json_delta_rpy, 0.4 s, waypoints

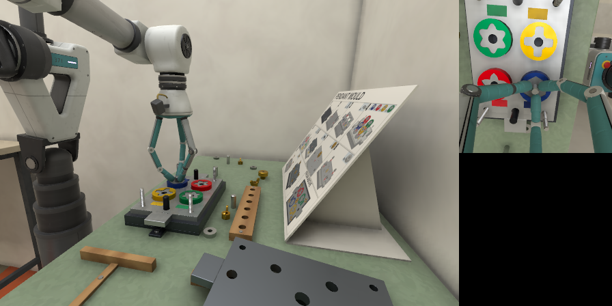R 473 -95 874, 0 1 -100, -90 44 1, 12, tips 0 -13 199, 10 6 199, -11 7 199. Base. Camera 700 -579 1066, -19 95 -24, 98 20 2

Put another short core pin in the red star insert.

{"arm": {"position": {"x": 0.0, "y": 0.0, "z": 0.1}, "grip": 0.16, "thumb": {"thumb_x": 0.0, "thumb_y": -7.8, "thumb_z": 0.0}, "index": {"index_x": 8.3, "index_y": 4.1, "index_z": 0.0}, "middle": {"middle_x": -7.3, "middle_y": 3.1, "middle_z": 0.0}}, "base": {"forward": 0.0, "left": 0.1, "turn_left": 0.0}}
